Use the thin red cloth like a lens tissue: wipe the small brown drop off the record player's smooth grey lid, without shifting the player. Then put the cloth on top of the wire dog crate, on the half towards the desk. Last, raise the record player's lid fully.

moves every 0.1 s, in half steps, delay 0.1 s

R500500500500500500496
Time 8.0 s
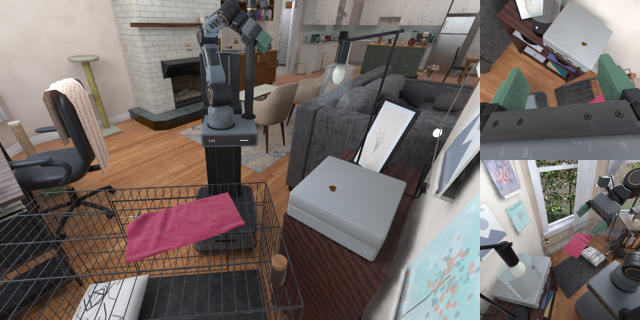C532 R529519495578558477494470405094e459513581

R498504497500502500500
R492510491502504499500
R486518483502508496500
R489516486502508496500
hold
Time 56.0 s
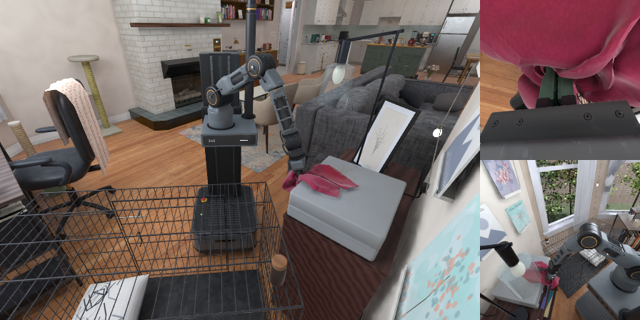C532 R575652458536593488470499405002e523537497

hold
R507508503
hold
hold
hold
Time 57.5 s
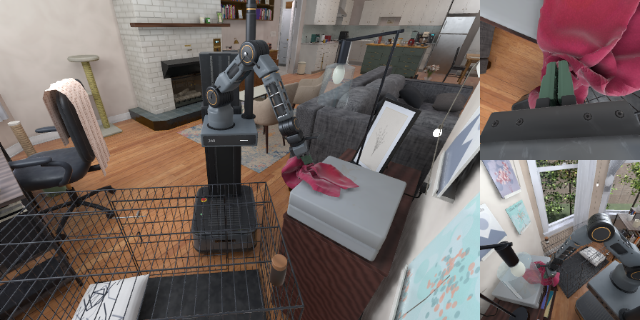C532 R581632462555583491483501402002e516525503

R592484498500482481500
R596494497501482483500
R597494499499482484500
R594496498499482484500
R594496498499482484500
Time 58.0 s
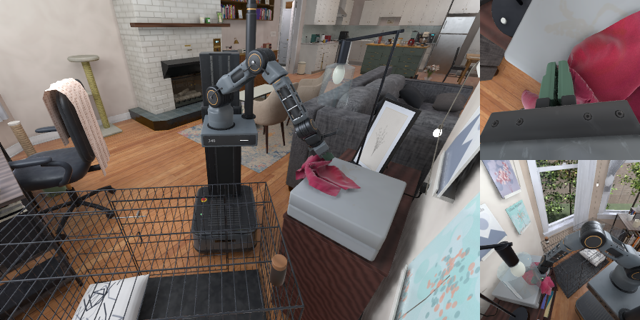C532 R605628462567574501499502400002e523532501

R595496496502484484500
R593498497502484484500
R588504500500484486500
R581512500498486487500
R563522502499490491500
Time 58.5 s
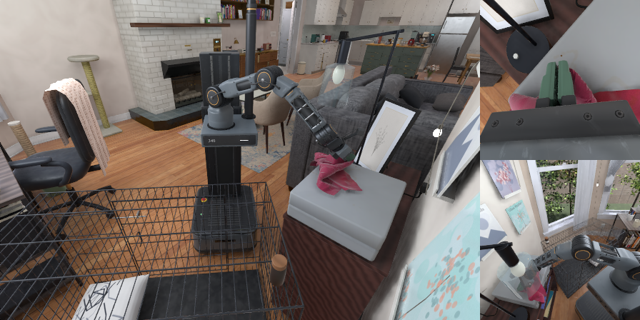C532 R629628461575564512514502401002e533549498

R545532504500494493500
R528532503501496497500
R517526504
R507514500
R501504502499500498500
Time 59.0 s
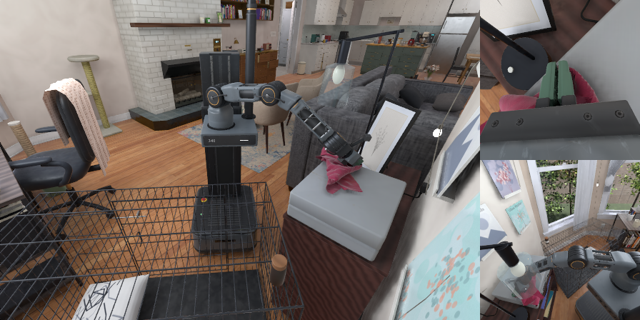C532 R638634462577562516519501402002e538565498

hold
R500500500
hold
hold
hold
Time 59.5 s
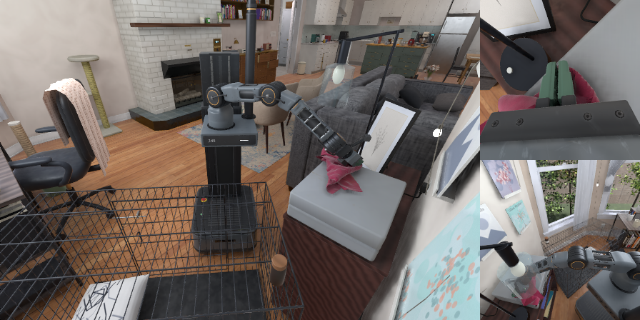C532 R638634462577561515519500402002e539565498

hold
hold
R502502499
R507504496
R511506491
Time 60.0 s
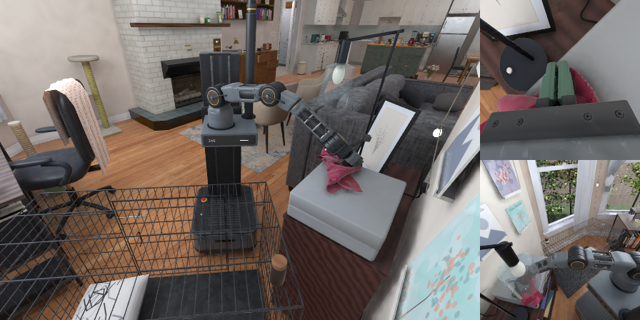C532 R638635461577561515519501402002e539565498

R512506482498502501500
R505508478
R485506484500504500500
R462504493501506502500
R448504498499508503500
